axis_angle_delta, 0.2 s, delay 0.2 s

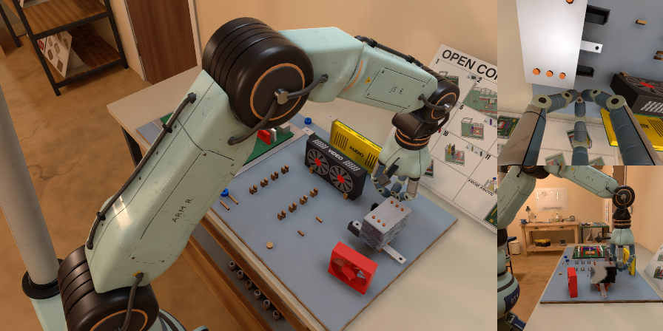R 529 -99 83, 1 0 -100, 34 94 0, 7, tips 0 -12 146, 9 5 146, -10 6 146. Base. Camera -29 -344 726, 42 56 -71, 78 -63 -4

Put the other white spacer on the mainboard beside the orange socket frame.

position: -2.3 7.7 4.6; rotation: 0.05 0.00 1.00 4.6; gripper: 0.0; thumb: 0.0 0.6 -0.3; index: -0.8 -0.4 -0.5; middle: 0.7 -0.4 -0.4
base: 0.0 0.0 0.0
